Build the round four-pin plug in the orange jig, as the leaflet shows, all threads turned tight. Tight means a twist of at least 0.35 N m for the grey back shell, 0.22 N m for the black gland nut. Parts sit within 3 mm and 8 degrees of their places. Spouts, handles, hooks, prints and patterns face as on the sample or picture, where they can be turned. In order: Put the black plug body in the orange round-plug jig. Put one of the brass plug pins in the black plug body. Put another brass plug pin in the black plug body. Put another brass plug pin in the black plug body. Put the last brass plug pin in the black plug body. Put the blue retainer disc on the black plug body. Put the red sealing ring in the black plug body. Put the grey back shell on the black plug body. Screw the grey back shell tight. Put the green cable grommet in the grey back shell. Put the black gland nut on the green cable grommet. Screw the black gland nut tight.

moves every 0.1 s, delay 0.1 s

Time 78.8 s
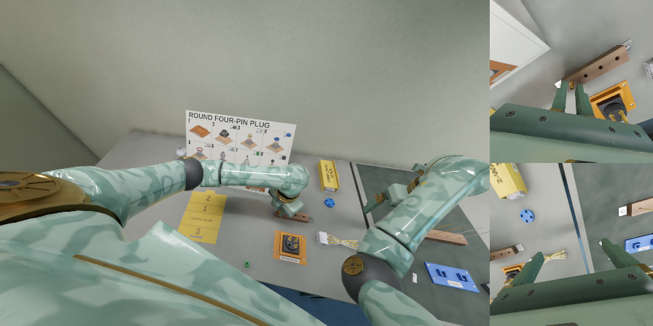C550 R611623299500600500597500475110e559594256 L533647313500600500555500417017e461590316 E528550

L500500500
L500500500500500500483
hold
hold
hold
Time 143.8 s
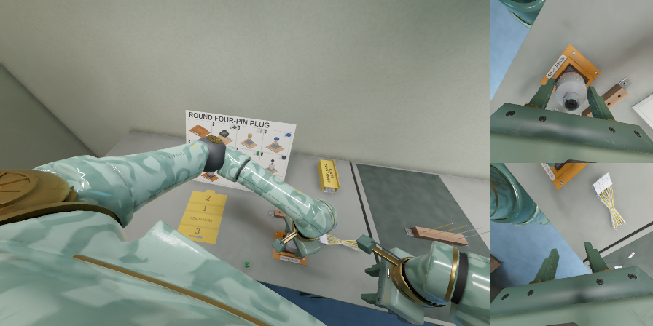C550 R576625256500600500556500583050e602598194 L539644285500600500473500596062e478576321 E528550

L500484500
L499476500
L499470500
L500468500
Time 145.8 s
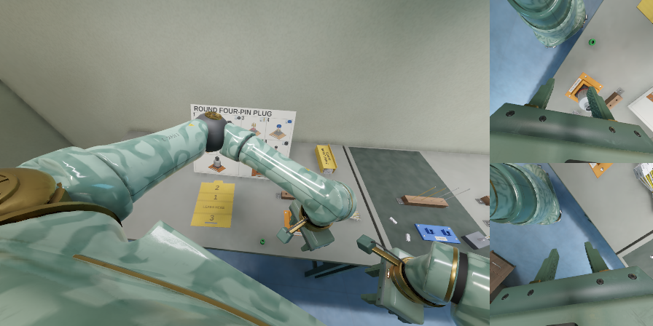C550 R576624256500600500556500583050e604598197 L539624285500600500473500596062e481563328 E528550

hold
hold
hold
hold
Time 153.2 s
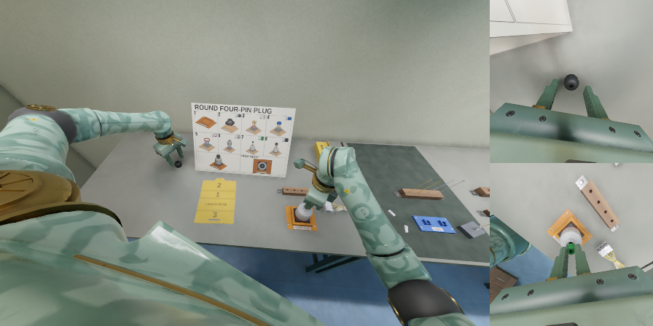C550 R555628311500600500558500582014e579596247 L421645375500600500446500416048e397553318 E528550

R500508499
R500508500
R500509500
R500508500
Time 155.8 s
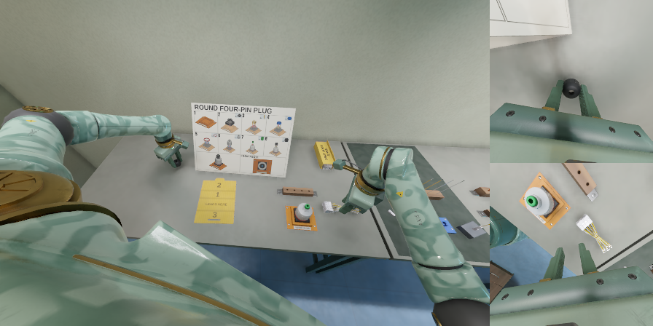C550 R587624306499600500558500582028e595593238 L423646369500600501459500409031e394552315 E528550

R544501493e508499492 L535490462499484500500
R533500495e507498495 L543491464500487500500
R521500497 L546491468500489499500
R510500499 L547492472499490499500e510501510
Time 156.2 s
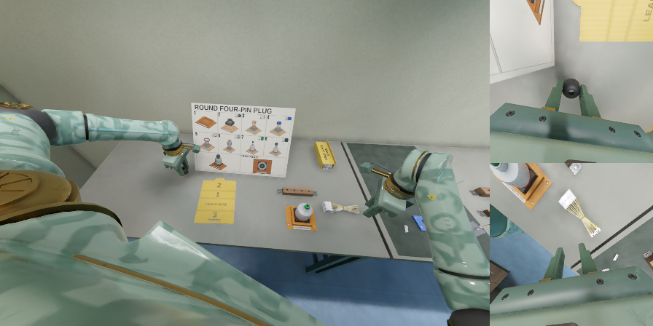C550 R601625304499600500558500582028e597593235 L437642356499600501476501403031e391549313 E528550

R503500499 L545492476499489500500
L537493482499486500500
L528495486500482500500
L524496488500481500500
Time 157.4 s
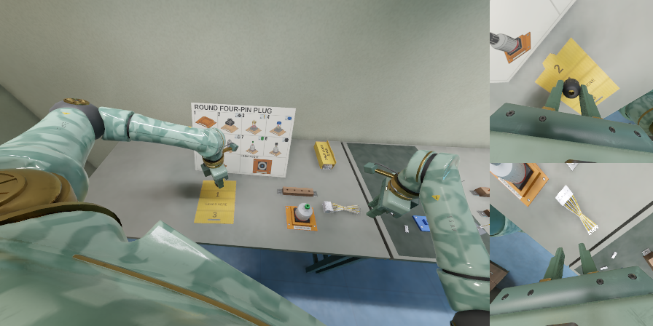C550 R602624304500600500558500582028e598592235 L477635337500600500550500413031e409554326 E528550

L531494489500480500500
L532494488500481500500e529500512
L533494488500481500500
L534494488500480499500
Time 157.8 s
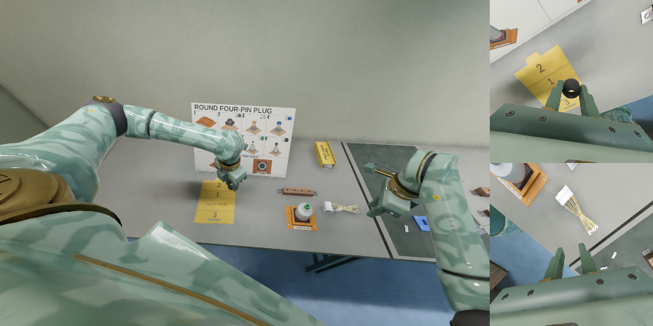C550 R602625304500600500558500582028e598593235 L490633332500600500573500431031e420556331 E528550

L534494487500480499500
L535494487500481500500
L536494487500481500500
L538494487500480500500
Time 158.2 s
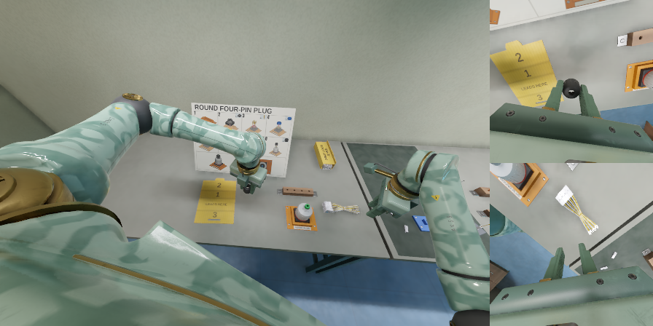C550 R602625304500600500558500582028e598593235 L507631326500600500591500458031e438556335 E528550

L538493488500480500500
L539493487500481499500
L539493487500481499500
L538493487500481500500
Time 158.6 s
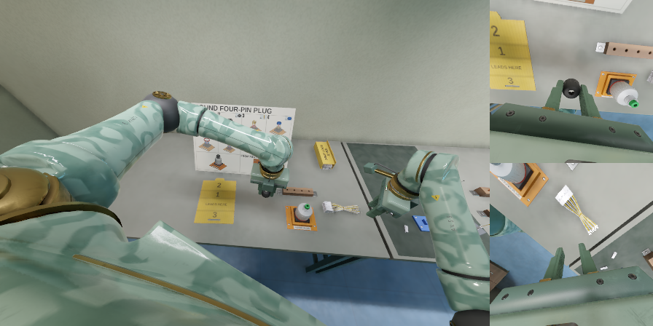C550 R602625304500600500558500582028e598593235 L521628321500600500598500482031e451556336 E528550

L536494488501481500500
L534495489501480499500
L531496489500480499500
L528497490500481499500
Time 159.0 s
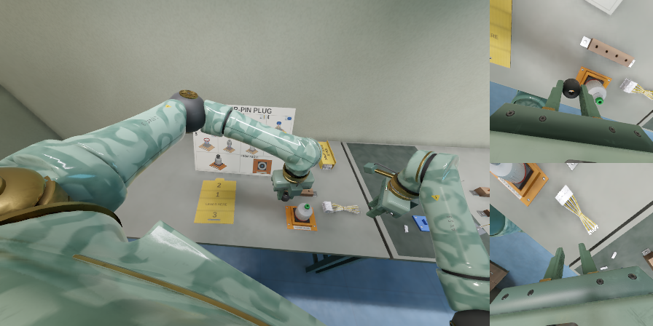C550 R602625304500600500558500582028e598593235 L537626317500600500599500511031e467554334 E528550

L526498491500482500500
L528499491500484500500
L529500490500487499500
L524503492500491499500
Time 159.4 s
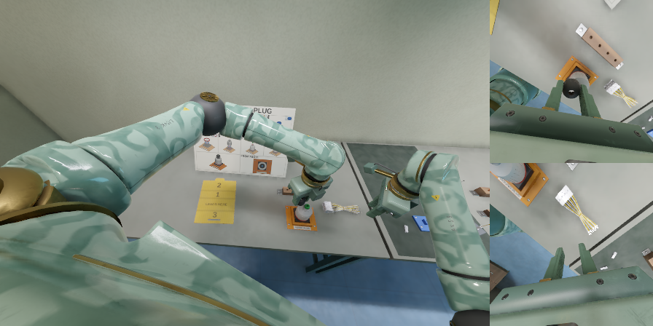C550 R602625304500600500558500582028e598593235 L549626313500600500593500536031e479553329 E528550

L515506495500494500500
L507504497501497500500
hold
L499500500500500499500
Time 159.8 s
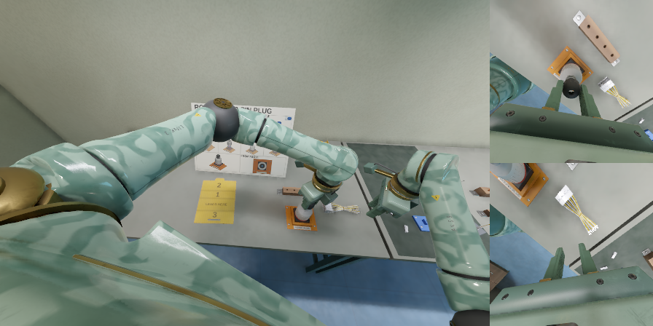C550 R602625304500600500558500582028e598593235 L555627311500600500590500543031e486554325 E528550

hold
hold
L500505499
L500510499500500501500
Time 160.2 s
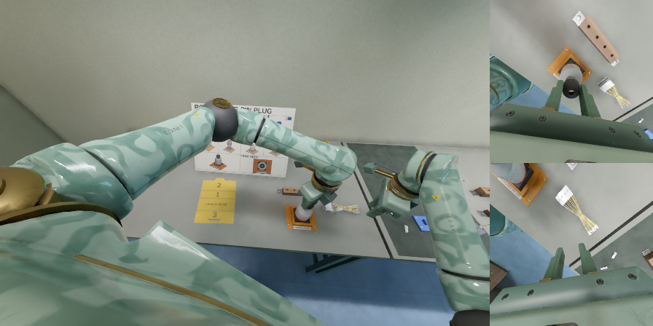C550 R602625304500600500558500582028e598593235 L554628311501600500590500543031e485554326 E528550

L500513500
L499512500
L499507500
L499502500
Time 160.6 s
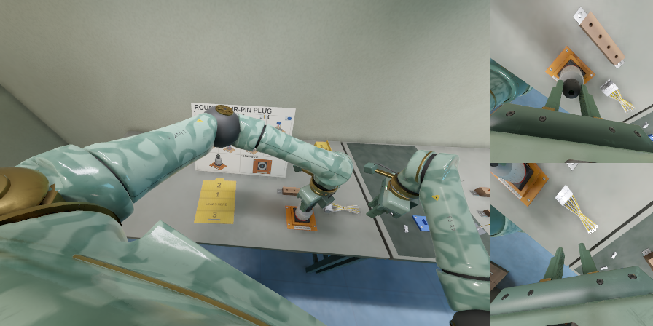C550 R602625304500600500558500582028e598593235 L554632311500600500590500543031e486557325 E528550

hold
hold
L500500500500500500500
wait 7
L499501500500516500506
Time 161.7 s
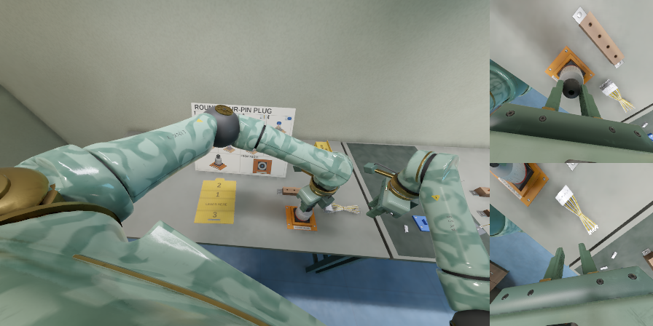C550 R602625304500600500558500582028e598593235 L554632311500600500590500543031e486557325 E528550

L499502500500534500500
L499502500500547501500
L499502500500554501500
L499502500500557501500
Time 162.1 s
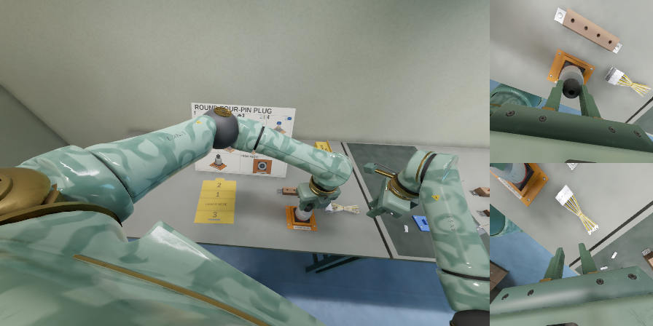C550 R602625304500600500558500582028e598593235 L554633311501600500600499503031e485559324 E528550

L499502501500557501500
L499502501500557501500
L499502501500558500500
L500502500500558500500
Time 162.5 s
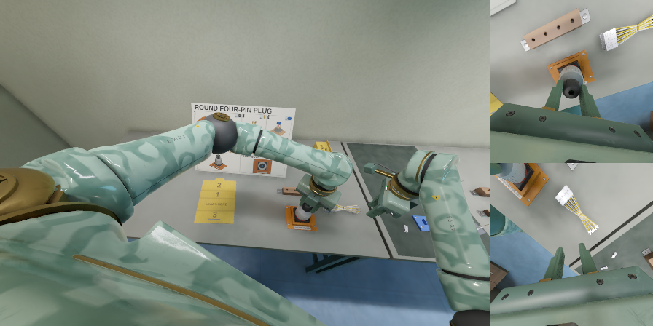C550 R602625304500600500558500582028e598593235 L554633311500600500562499422031e484563324 E528550

L500502500501558500500
L500502500501557500500
L500502501500557500500
L500502501500557500500
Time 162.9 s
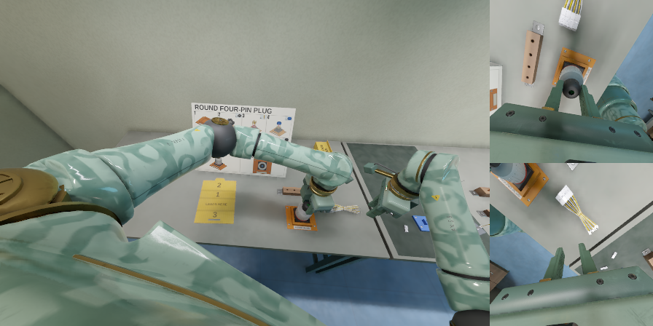C550 R602625304500600500558500582028e598593235 L554633311500600500494500400031e484565323 E528550

L500502500501558500500
L500502500501558500500
L500502500500558500500
L500502500500557500500
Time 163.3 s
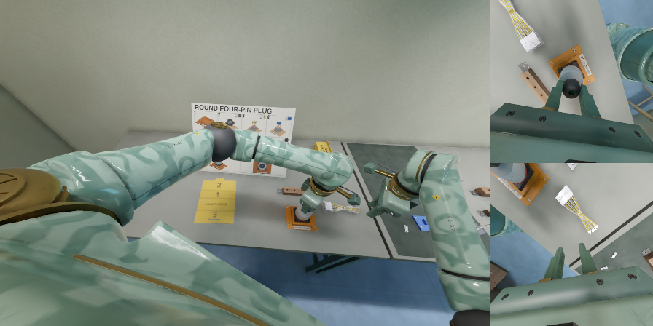C550 R602625304500600500558500582028e598593235 L554633311500600500422500438031e484567322 E528550

L500502500500557499500
L500502500500558499500
L500502500500558500500
L500502500500558500500
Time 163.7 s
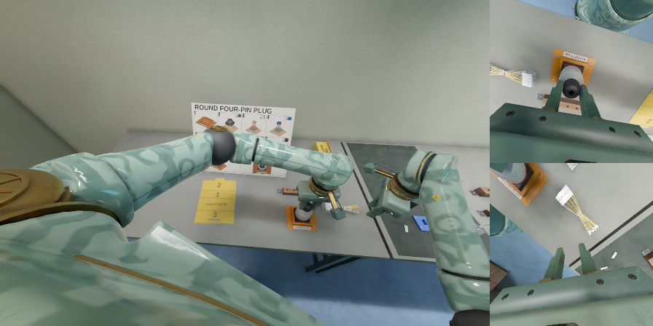C550 R602625304500600500558500582028e598593235 L554633311500600500401500516031e483569321 E528550

L500502500500558499500
L500502500499557499500
L500502500499551500511
L500501500500518500500
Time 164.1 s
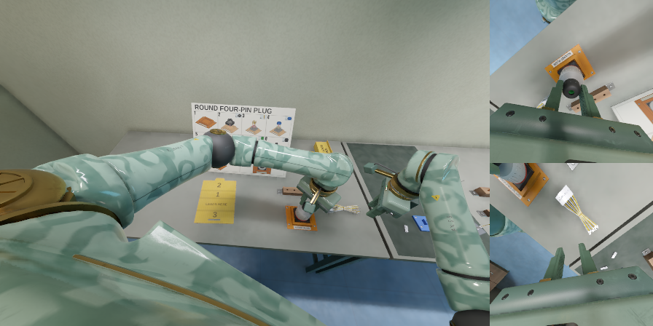C550 R602625304500600500558500582028e598593235 L554633311500600500446500584031e483571321 E528550

L500499499500480500500
L500498499500456500500
L500499500500447500500
L500500500501444500500
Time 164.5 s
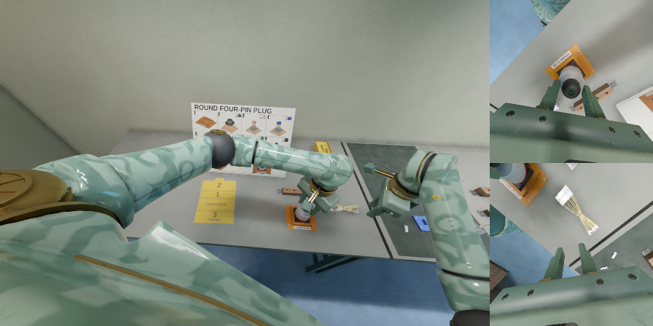C550 R602625304500600500558500582028e598593235 L554633311500600500436500577042e483571321 E528550

L499500500501443500500
L500499499500443500500
L500499500500443500500
L500499500500443500500
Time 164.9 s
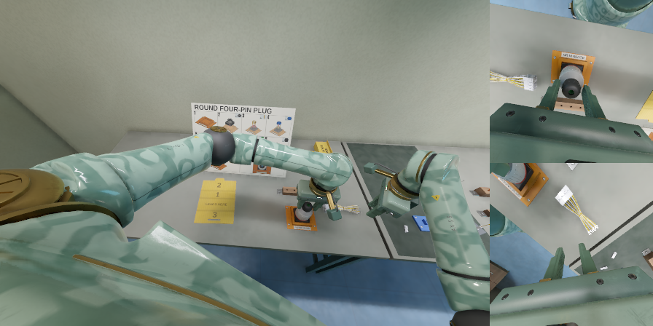C550 R602625304500600500558500582028e598593235 L554633311500600500400500505042e483569321 E528550

L500499499500443500500
L499500499500443500500
L499500500500444500500
L500500500500443501500
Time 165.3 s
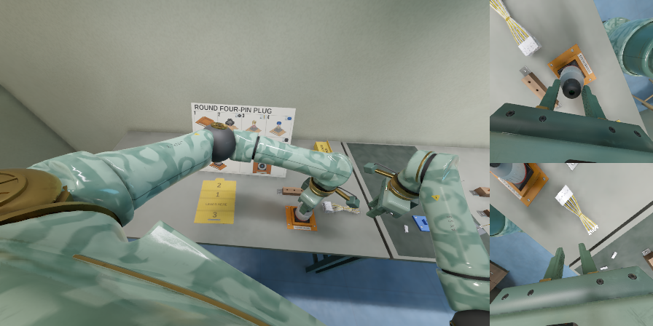C550 R602625304500600500558500582028e598593235 L554633311500600500429500429042e483567322 E528550

L500499500500443501500
L500499500500443500500
L499499500500443500500
L499500499500443500500
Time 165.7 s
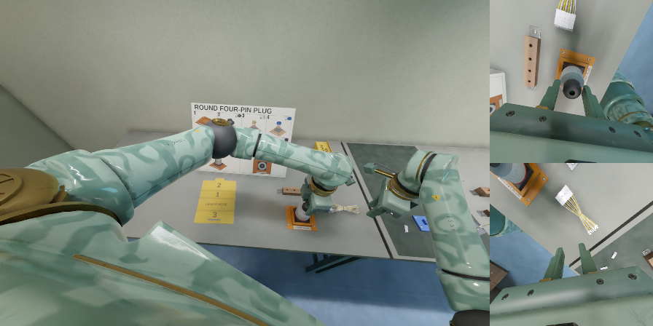C550 R602625304500600500558500582028e598593235 L554633311500600500505500400042e484565323 E528550

L500499499501444500500
L500500499500444500500
L500500500500443500500
L499500501500443500500
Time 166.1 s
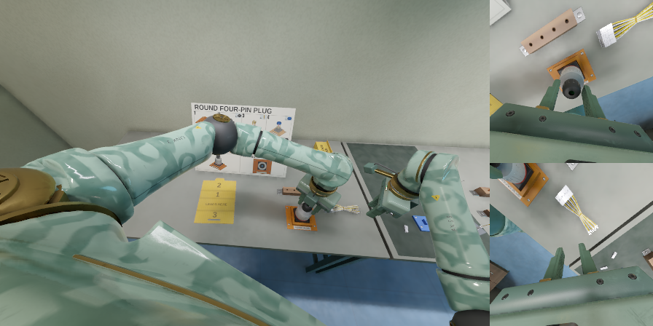C550 R602625304500600500558500582028e598593235 L554633311500600500577500436042e485562324 E528550

L500499500500443500500
L499499499500443500500
L500499499500447500500
L500499500500466500500
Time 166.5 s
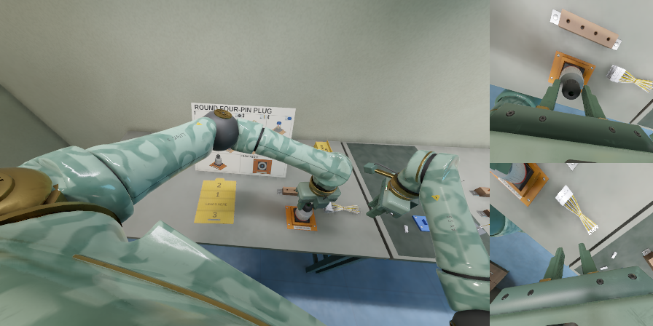C550 R602625304500600500558500582028e598593235 L554633311500600500599500515042e485559324 E528550

hold
L500500500500498500500
hold
L499500499500503500486
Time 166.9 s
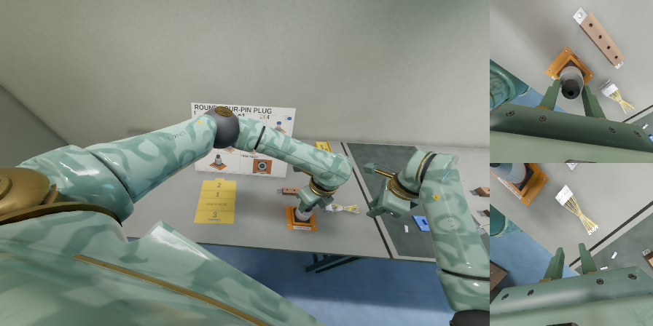C550 R602625304500600500558500582028e598593235 L554633311500600500590500544042e486558324 E528550

L500499499500517500500
L500499499500533500500
L500499499500546500500
L500500499500553500496
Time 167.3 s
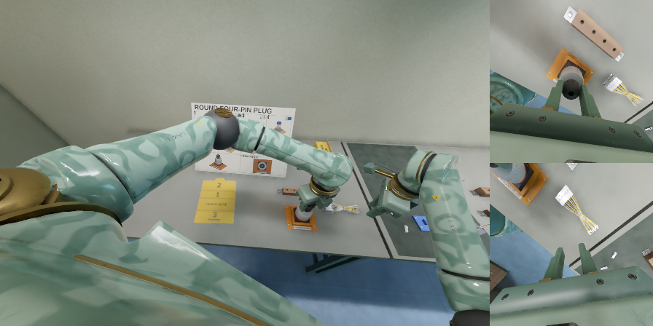C550 R602625304500600500558500582028e598593235 L554633311500600500598500521031e486559324 E528550

L500500499500556500500
L500499499499557500500
L500499500499557500500
L500500500500557500500
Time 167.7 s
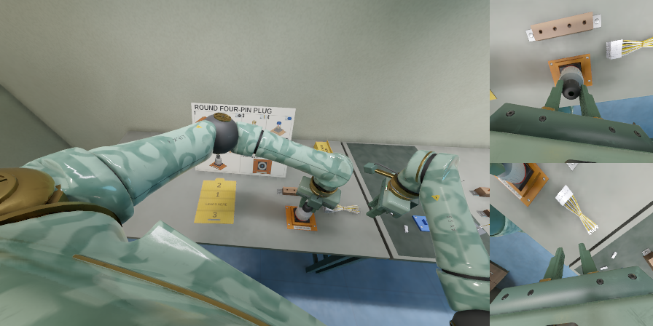C550 R602625304500600500558500582028e598593235 L554633311500600500583500444031e485562323 E528550

L500500499500557499500
L499499499500557500500
L500499500500557500500
L500500500500557500500
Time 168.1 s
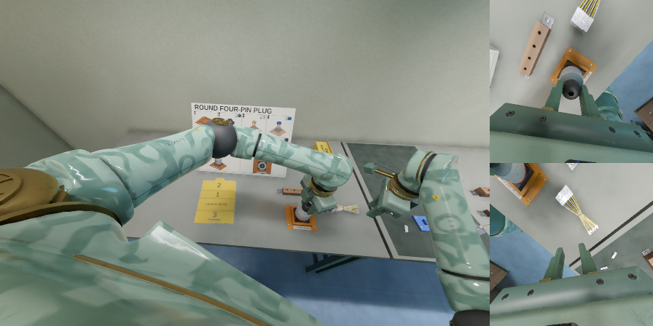C550 R602625304500600500558500582028e598593235 L554633311500600500515500401031e484565323 E528550

L500500500500557500500
L500499500500557500500
L500499500500557499500
L500499500500557499500
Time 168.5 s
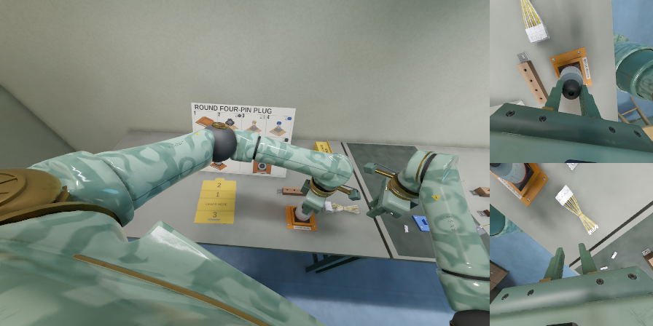C550 R602625304500600500558500582028e598593235 L555633311499600500436499423031e484567322 E528550

L500499500500557499500
L500500500500557500500
L500500500500557500500
L500500500500557499500
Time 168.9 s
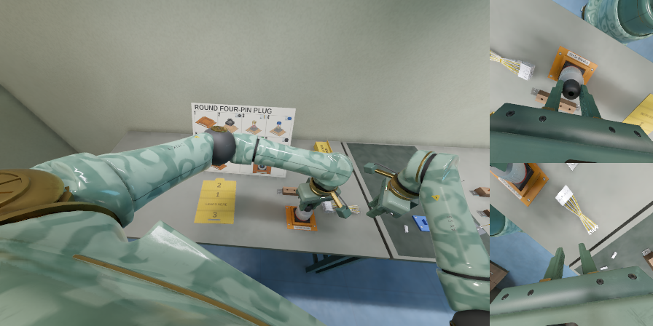C550 R602625304500600500558500582028e598593235 L555633311499600499400499496031e484569321 E528550

L500500500500557499500
L500500500500557499500
L500500500500557499500
L500500500500550499511
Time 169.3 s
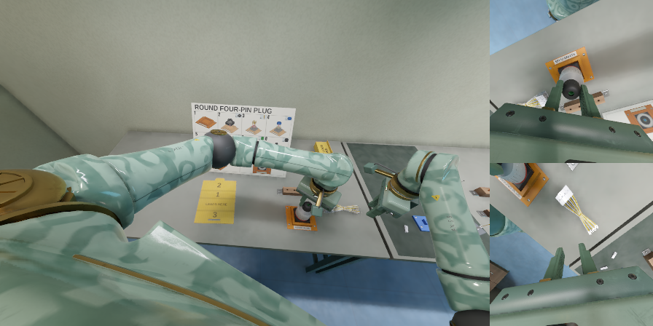C550 R602625304500600500558500582028e598593235 L554633311499600500430500571031e483571320 E528550

L500500500500517499500
L500499499500480500500
L500499499500456500500
L500499499500447500500
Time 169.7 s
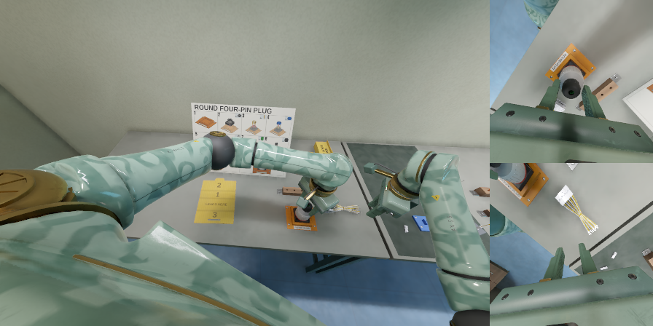C550 R602625304500600500558500582028e598593235 L554633311500600500452500587042e483572320 E528550

L500500500501444500500
L500500500501443500500
L500500499500443500500
L499499500500443500500
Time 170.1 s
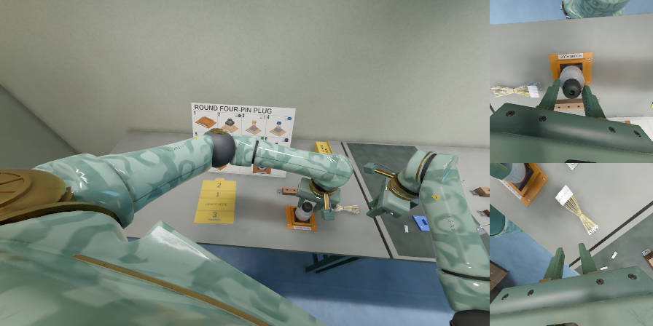C550 R602625304500600500558500582028e598593235 L555633311500600501403500526042e483570321 E528550

L499499500500443500500
L500499500500443500500
L500500499500443500500
L500500499500443500500
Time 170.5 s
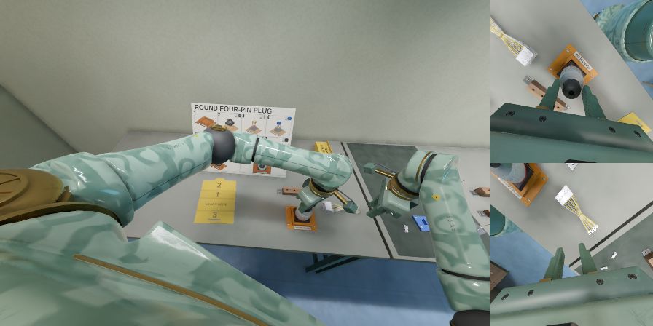C550 R602625304500600500558500582028e598593235 L554633311500600500416500445042e483568322 E528550

L500499499500443500500
L500499500500443501500e503491502
L499500500500443501500
L500499500500443500500
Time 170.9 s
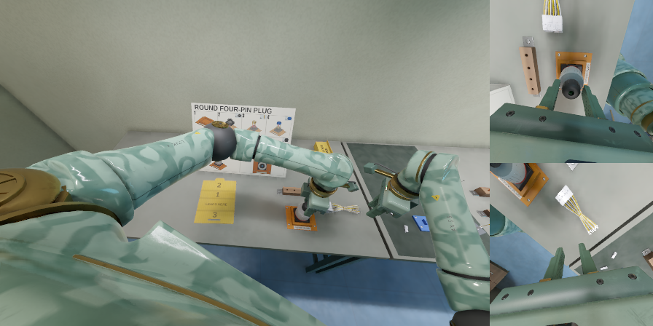C550 R602625304500600500558500582028e598593235 L555633311500600500484500401042e484566322 E528550

L499500499500444500500
L499499500500443500500
L500499500500443500500
L500499500500443500500
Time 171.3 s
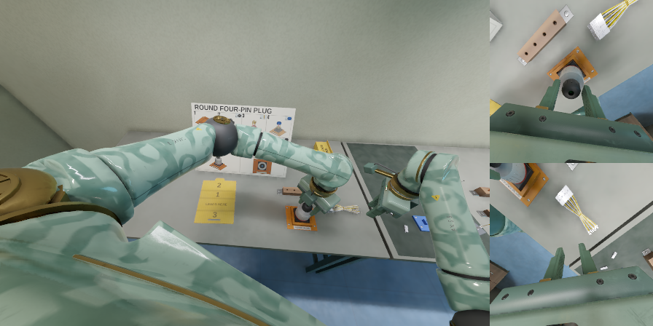C550 R602625304500600500558500582028e598593235 L554633311500600500563500422042e485563323 E528550

L500500499501443500500
L500500499501443500500
L499500499500443500500
L500499500500447500500
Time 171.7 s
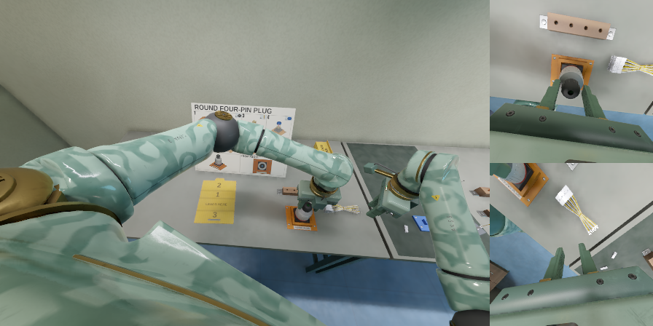C550 R602625304500600500558500582028e598593235 L555633311500600501600500495042e486560324 E528550

L500499501500467500500
L500499500500488500500
L499499499500498500500
hold
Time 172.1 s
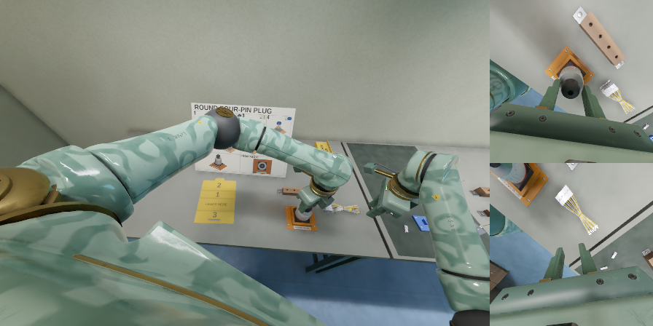C550 R602625304500600500558500582028e598593235 L555633311500600500590500544042e486558324 E528550

hold
L500500500
hold
L500500499500509500485
L500499499500525499500
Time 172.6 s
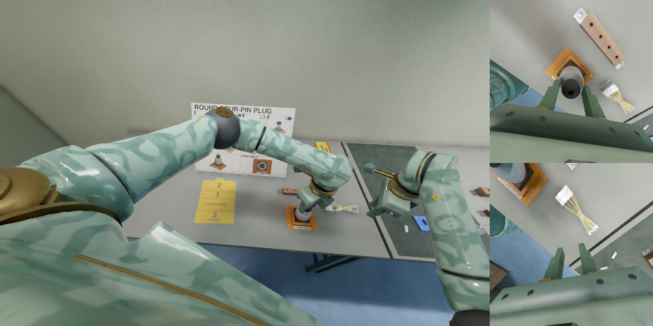C550 R602625304500600500558500582028e598593235 L554633311500600500590500543039e486558324 E528550

L500500500500540499500
L500500500500550500500
L500499500500555500500
L500500500500557500500
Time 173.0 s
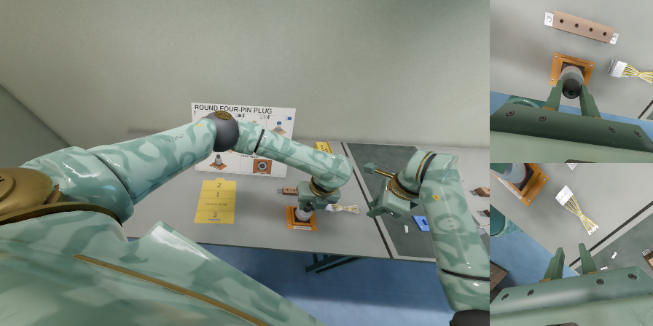C550 R602625304500600500558500582028e598593235 L554633311500600500599500483031e486560324 E528550

L500500500500557500500
L500500500499557499500
L500500500499557500500
L500500499500557500500
